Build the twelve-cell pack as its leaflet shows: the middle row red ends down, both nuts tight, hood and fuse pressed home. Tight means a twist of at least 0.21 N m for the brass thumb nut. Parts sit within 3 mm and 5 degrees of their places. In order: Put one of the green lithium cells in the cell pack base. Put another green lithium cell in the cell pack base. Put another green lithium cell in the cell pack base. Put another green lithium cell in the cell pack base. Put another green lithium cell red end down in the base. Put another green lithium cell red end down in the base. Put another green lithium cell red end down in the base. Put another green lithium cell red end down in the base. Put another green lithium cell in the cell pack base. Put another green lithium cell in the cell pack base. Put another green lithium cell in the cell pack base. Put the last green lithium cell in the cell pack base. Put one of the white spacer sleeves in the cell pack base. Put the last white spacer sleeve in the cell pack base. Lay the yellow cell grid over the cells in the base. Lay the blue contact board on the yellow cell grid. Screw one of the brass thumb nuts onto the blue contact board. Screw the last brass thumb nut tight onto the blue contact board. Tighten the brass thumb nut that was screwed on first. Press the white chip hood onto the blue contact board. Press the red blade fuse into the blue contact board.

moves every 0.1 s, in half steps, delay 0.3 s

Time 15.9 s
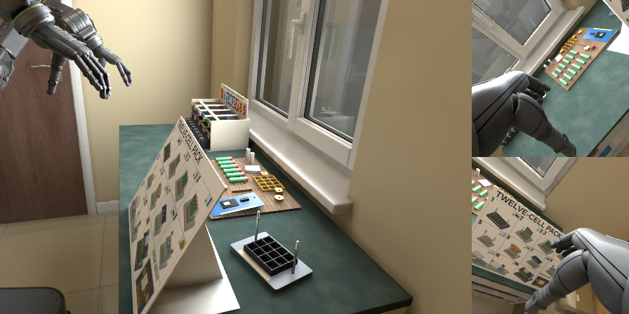C522 R430528406500600500600500510081t513490603i518589604m503590605r489590602l476588586e346489357 L402545524500600500400500490080t513510603i518411604m503410605r489410602l476412586e320493569

R497448500e503444500 L498446499e503444500
R498464499e503458500 L498464499e504458501
hold
R498492499
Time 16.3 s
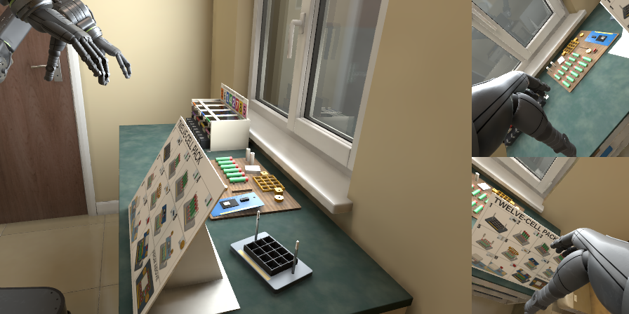C522 R430522406500600500600500510081t513490603i518589604m503590605r489590602l476588586e346482357 L402539524500600500400500490080t513510603i518411604m503410605r489410602l476412586e319486569

hold
hold
hold
R501498486497502498500
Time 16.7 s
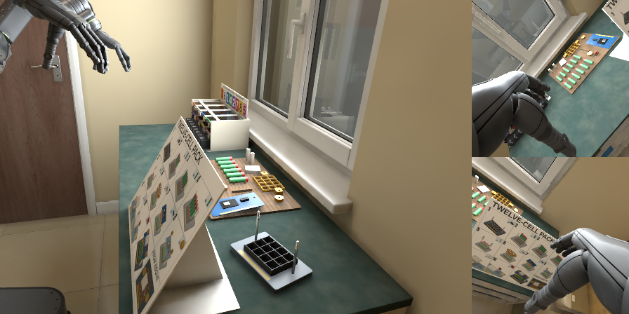C522 R430517406500600500600500510081t513490603i518589604m503590605r489590602l476588586e346477357 L402533524500600500400500490080t513510603i518411604m503410605r489410602l476412586e320481569

R507498455490506490500
R514498413481512483500
R518496368471520475500
R519496328460526470500e457530454
R513496299450530464500e450542447
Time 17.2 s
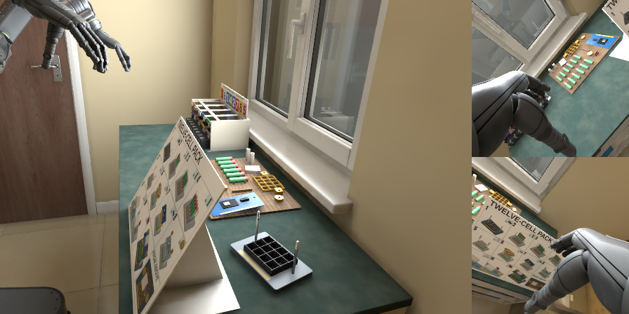C522 R430516403501600498600499508081t513490603i518589604m503590605r489590602l476588586e346477356 L402533524500600500400500490080t513510603i518411604m503410605r489410602l476412586e320481569

R507498281442530461500
R498502279436530461500
R490506293434528462500
R485510319434524464500
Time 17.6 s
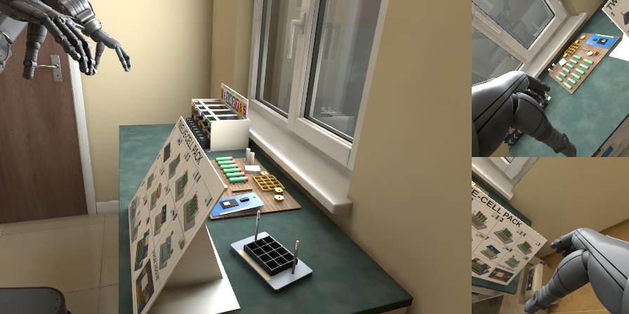C522 R434516379515597479599484498081t513490603i518589604m503590605r490590602l476588586e339481349 L402533524500600500400500490080t513510603i518411604m503410605r489410602l476412586e320481569

R485514352434518467500
R488516390439510468500e477586457
R493516427443504472500e487582465
R497514458451500475500e493574472
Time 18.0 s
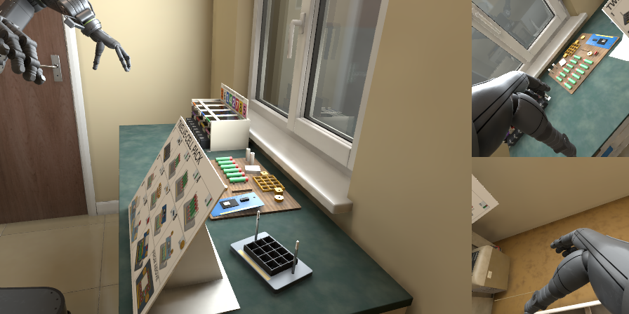C522 R434516343528579446592462492081t513490603i518589604m503590605r490590602l476588586e330493339 L402533524500600500400500490080t513510603i518411604m503410605r489410602l476412586e320481569

R499510482459498478500e500564480
R501506496469498484500e501548486
R500504503480498490500
hold
